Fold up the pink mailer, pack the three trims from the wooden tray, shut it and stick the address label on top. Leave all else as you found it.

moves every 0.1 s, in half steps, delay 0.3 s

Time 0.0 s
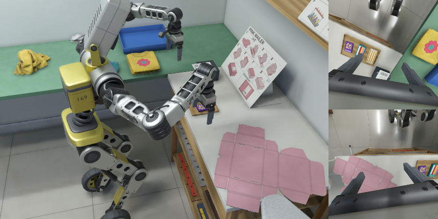C541 R544725501500600500456500590110e498690450 L516720615500600500456500590110e455677653

hold
R500496500 L500496500
R500484500e500484500 L500484500e500484500
R500466500e500466500 L500466500e500466500
R500454500e500456500 L500454500e500456500
R500446500e501452502 L500446500e501454497
R500452500e501456502 L500452500e499456498
R500458500e500460500 L500458500e499458498
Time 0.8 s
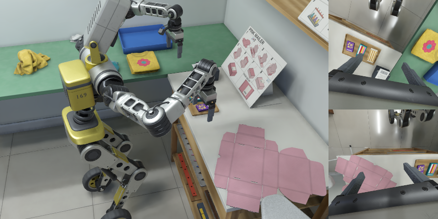C541 R544718501500600500456500590110e498684450 L516714616500600500456500590110e455671652

R500464500e500462500 L500464500e500462500
R500464500e500462500 L500464500e501462502
R500462500e500460500 L500462500e501460502
R500466500e499460498 L500466500e501460502
R500478500e499470498 L500478500e501470502
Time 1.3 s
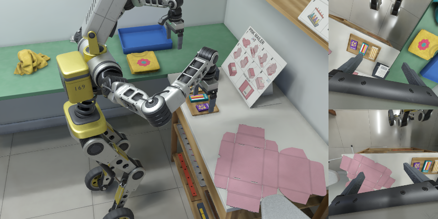C541 R544706502500600500456500590110e498672450 L516702615500600500456500590110e455659652

hold
hold
hold
hold
hold
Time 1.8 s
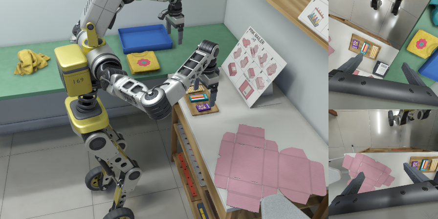C541 R544701501500600500456500590110e498666450 L516697616500600500456500590110e455653653

B500500499
B500500495
B501500488
B501500481
B502500474
R499500498 L501500497 B502500467
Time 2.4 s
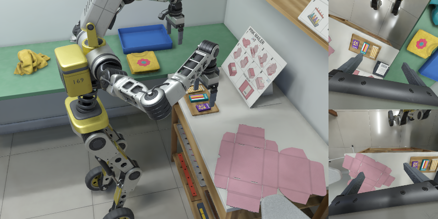C541 R543701500500600500457500590110e496666448 L517697615500600500457500590110e457653652

B503500461
R499500498 B503500455
B503500449
B504500444
R499498498 B504500439
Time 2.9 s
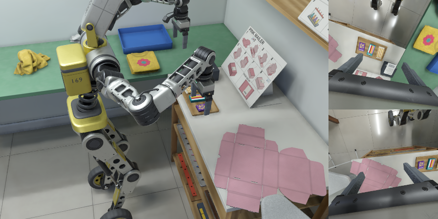C541 R538701488500600500466500594110e487667442 L524697604500600500466500594110e468653648

B505499434
R499500498 B505499430
B505500426
B505500423
L500498500 B505500420
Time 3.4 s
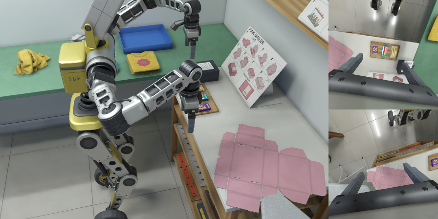C541 R521701461500600500490500600110e457667428 L536697578500600500490500600110e495653632

B505499419
L499500498 B505499417
B506500416
B506500416
B506500417
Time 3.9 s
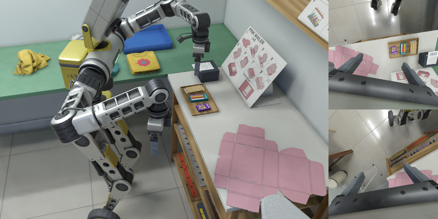C541 R492701436500600500520500598110e420667423 L541697542500600500520500598110e518653606

B505499418
B505499419
B505500421
B505500424
B505500428
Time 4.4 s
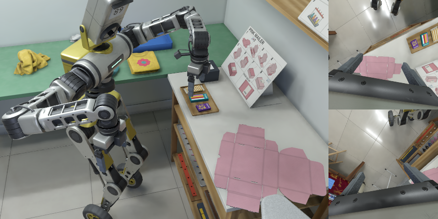C541 R455701419500600500550500587110e383667430 L535697505500600500550500587110e533653573

B505500431
B504500435
B504499440
B504499446
B503500451
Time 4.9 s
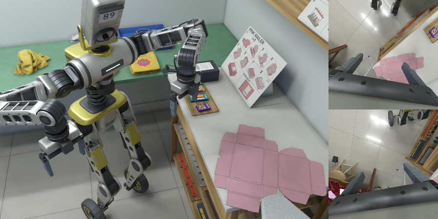C541 R423701415500600500570500571110e359667442 L522697478500600500570500571110e537653548

R503500501 L503500501 B503500457
B503500463
R502500499 B502500470
B501500476
B501500483
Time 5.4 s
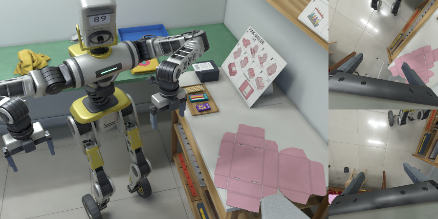C541 R395701419500600500584500554110e338667459 L506697459500600500584500554110e535653522

R502500499 L501500502 B501500490
B502500497
B509500500
B521500501
B535500500
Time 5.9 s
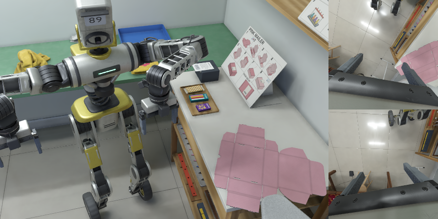C541 R387701420500600500588500548110e333667464 L500697453500600500587500548110e534653516

R503502496 B546500500
B555500500
B560500500
B562500500
B560500501
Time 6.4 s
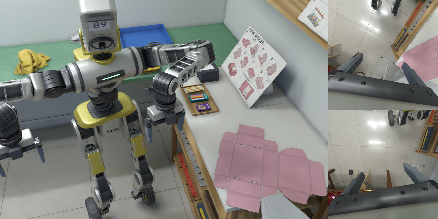C541 R395701406500600500587500549110e343667446 L508697439500600500587500549110e544653499

B555500501
B548500500
B539500500
B527500500
B513500500
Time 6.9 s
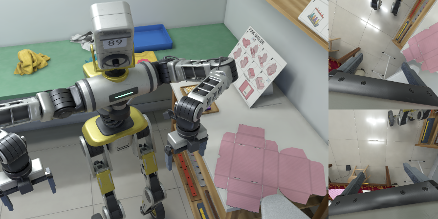C541 R410701380500600500587500549110e356667423 L523697413500600500587500549110e556653476

B503500502
B499500509
B500500517
B503500526
R504500498 L503500501 B504500535
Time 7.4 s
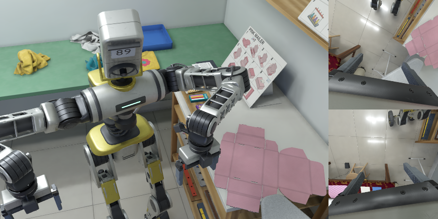C541 R417701369500600500587500549110e363666411 L529697402500600500587500549110e563653466

L503500501 B505500543
B505500549
B505501556
B506501562
L501500502 B507500568
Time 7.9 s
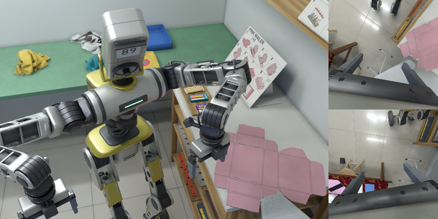C541 R434701363500600500580500560110e377666397 L541697411500600500580500560110e567653479

R502500499 B507500572
L500500500 B506500576
B507501578
B507501580
B507501581
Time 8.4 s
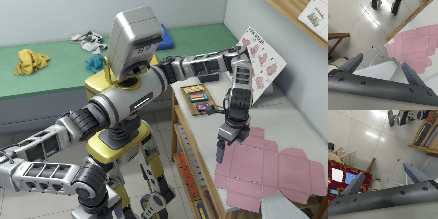C541 R471701358500600500563500578110e408666376 L562697431500600500563500578110e570653505

B507500582
B508500581
B507500579
B507501575
B507501572
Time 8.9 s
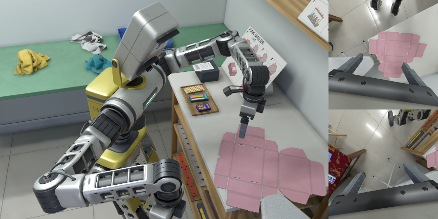C541 R515701365500600500536500593110e450666362 L580697462500600500536500593110e565653535

B506500567
B505500562
B505500556
B505500549
B504500542
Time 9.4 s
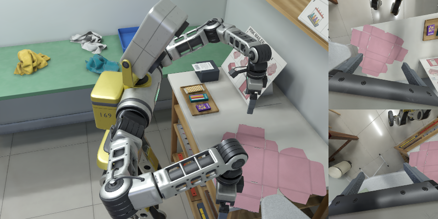C541 R551701382500600500509500600110e488666362 L587697493500600500509500600110e553653559

B503501534
R497500499 L499500498 B502500526
B502500518
R498500496 L500500496 B501500509
L501500497
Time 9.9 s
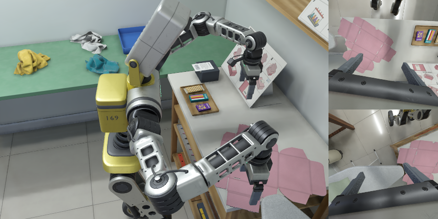C541 R569701396500600500493500600110e509666366 L587697513500600500493500600110e543653570

hold
hold
hold
hold
L499500498
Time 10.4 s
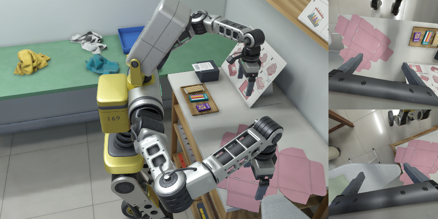C541 R572701398500600500490500600110e510667366 L586697515500600500490500600110e543653571

L497502495496498502500
L495508487493496504500
L491512480488492507500e503506501
L488514468483488511500e503506501
L484516461479484516500e504510503
L482518453474480519500e507514501
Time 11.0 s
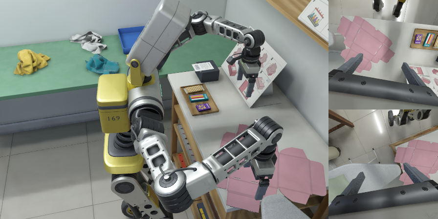C541 R572701398500600500490500600110e511667366 L585698512497600495487505599110e543654571

L478516446471476522500e506516503
L476512438468470528500e506518503
L475508432466464534500e508522502
L478502428464460539500e507524505
L481494426462456547500e507526505
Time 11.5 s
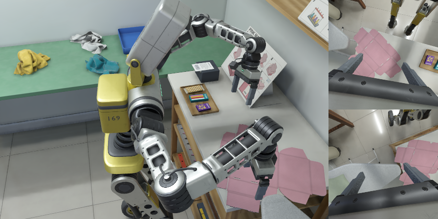C541 R572701398500600500490500600110e511666366 L581702500484595472468522592110e544657571

L490486426463450554500e507528505
L501480429464444560500e508534507
L512474433464440569500e506532508
L527474440466436577500e507534505
L546476451469434582500e506534506
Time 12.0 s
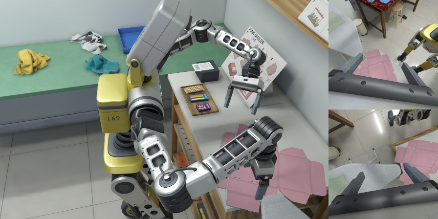C541 R572701398500600500490500600110e511666366 L577700478470563429418522554110e547665572

L564482462471434590500e504536507
L578494477471432599500e506542506
L590514491474432604500e502540508
L597538508476432608500e500540509
L597564521476430612500e501540506
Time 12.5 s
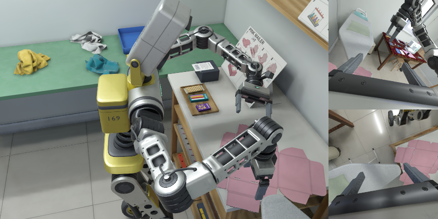C541 R572701398500600500490500600110e511667366 L588695467488523403408462503110e548672574

L593592535478430616500
L579618546481432619500
L558640558481432619500
L533654562483432618500
L514652561487432616500
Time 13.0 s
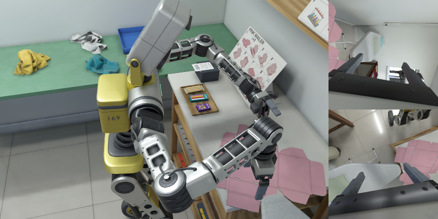C541 R572701398500600500490500600110e510666366 L616716473541517410509401486110e548685575

L508620550491432602500e502518490
L510574536495436584500e505518484
L504544525498442573500e507508478
L496530518501448565500
L482526514501452561500
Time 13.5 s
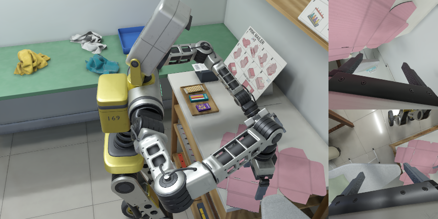C541 R572701398500600500490500600110e510667366 L621750487554558439584455531110e549693574

L470520511500454559500
L461514507500458556500e507504478
L457510505503464553500
L455508510506466549500
L458504515508468545500
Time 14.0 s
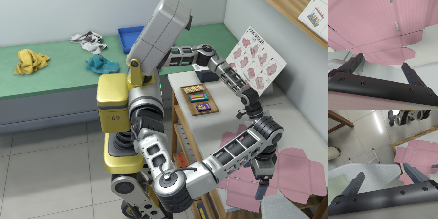C541 R572701398500600500490500600110e510666366 L615756491535584459572504569110e551693567

L463506524508472541500
L468506528510476536500
L473504530509478529500
L476502527509480525500
L480500522507484521500
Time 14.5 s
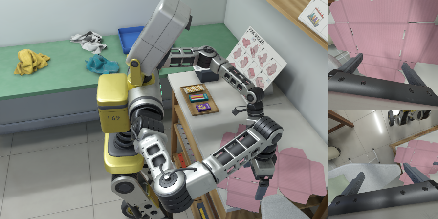C541 R572701398500600500490500600110e510666366 L605758495510595470546523586110e552692564

L485500515506490515500e501508497
L489500510503494510500
L495500507503496505500
hold
hold
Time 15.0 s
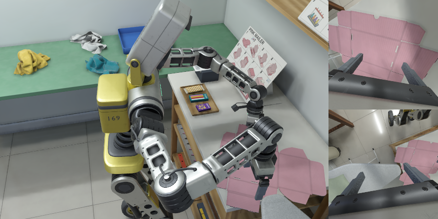C541 R572701398500600500490500600110e511667366 L599758501494597476528524593110e552693564

R508528532503504501460e513504502 L500502500500500500460
R517556566506510499460e528510506 L500500500500500500460
R521568577508512498460 L500502500500500500460
R521568577508512498460 L500500500500500500460
R521566577509512500460e542502516 L500500500500500500460
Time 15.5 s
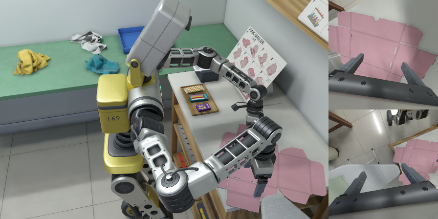C541 R573707405500600502494498600070e514667367 L599758501493597477526524593075e552693564

R521566577509512500469e547502520 L502500499500500500462
R521568577508512498500
R521568577508512498500
R521566577508512498500
R522566579508512498500
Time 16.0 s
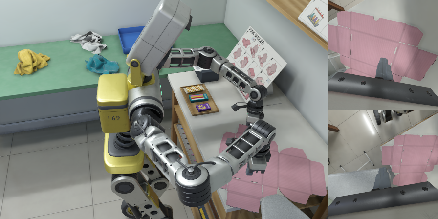C541 R579725426501600509505491599000e525667372 L599758501493597477526524593000e552693564

R522566579510512497500e556502543
R521566577511512499500 L500504500
R521566575508512498500 L500524500
R521568575508510498500 L500546500
R520574568508510498500 L498558501
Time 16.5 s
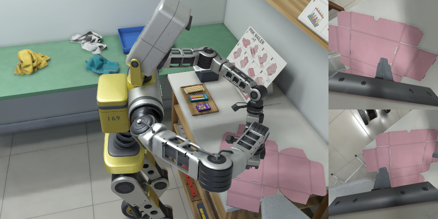C541 R584743448503599516516484597000e541668383 L599758501494597477526524593000e552693564

R517582559508512498500e544536549 L500558500
R512592539508510498500e534542539 L500550500
R509594520505506497500e525546530 L500542500
R503582505502504499500 L500536500
R501562502 L500530500
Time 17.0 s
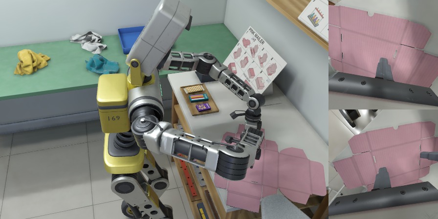C541 R588765464506597522525477594000e554676397 L599772501493597477526524593000e551700561

R502538499e503532501 L500520500
R502520499e494526494 L498514501
R501508502500498500500 L495510503500498500500
R500508504500494500500 L490510507498494501500
R500508513500486500500 L478510518499488503500
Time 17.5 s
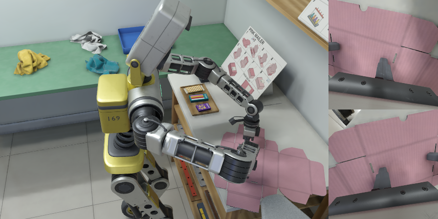C541 R588778465506597523527476593000e556686400 L599778501494597477526524593000e551704559

R500508521500480500500 L470510529502482504500
R499510528500478500500 L466512534502478504500
R498510530500476500500 L464512535501476502500e484490556
R496510531503474501500 L462512536501474502500
R497510533503474501500 L461512534502474504500
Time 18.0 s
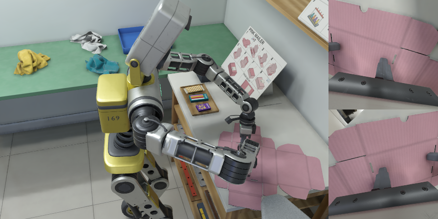C541 R588778468504597523516476596000e556687401 L595778505497597476517524595000e549703566

R498510535500474500500 L460512535502476504500
R498510535500474500500 L460510532500476504500
R498510535501476502500 L462512531500476504500
R499510532501478502500 L466512529501478502500
R499510528502480499500 L470512525501482502500
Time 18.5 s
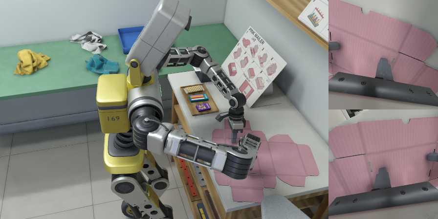C541 R588778476498597524492476597000e560689408 L585778514503597475492525597000e543700582

R499510523502484499500 L476510519502484504500
R499508514 L481508512
R498500505 L490500507
R494470494500498500500 L488472511e496476514
R491442478497500499500 L481444519505500502500
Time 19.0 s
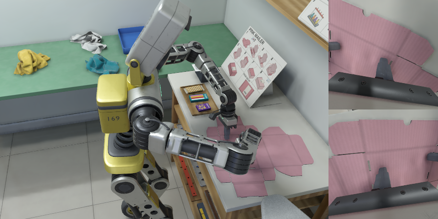C541 R588778482495597523478476595000e561691413 L579778519506597476478525594000e539700588

R483450450489500497500e488452464 L461450537511500503500e493474513
R472480426482500496500e483460459 L440480554516500505500e471476540
R468498413480500497500e478470455 L433498565518500504500e469478539
R467502411480500497500e475478452 L433500565520500503500
R467502411480500497500 L432502563521500505500
